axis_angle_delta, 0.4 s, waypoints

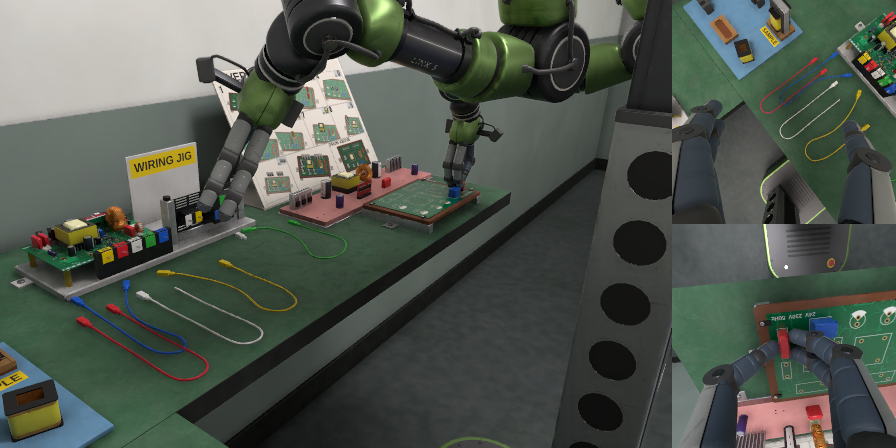R 297 -219 51, 0 9 -100, 0 100 9, 10, tips 0 -13 144, 12 14 147, -12 14 147. L 282 489 214, 30 40 -87, 73 -68 -6, 126, tips 0 75 145, 12 -74 147, -12 -74 147. Base. Camera -206 908 418, 56 -74 -37, -80 -60 1

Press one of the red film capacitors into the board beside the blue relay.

right position: 0.5 0.2 1.7; rotation: -0.04 -0.05 1.00 3.6; gripper: 0.9; thumb: 0.0 0.1 0.0; index: 0.0 -0.1 0.0; middle: 0.0 -0.1 0.0
left position: 0.0 0.0 0.0
base: 0.0 0.0 0.0
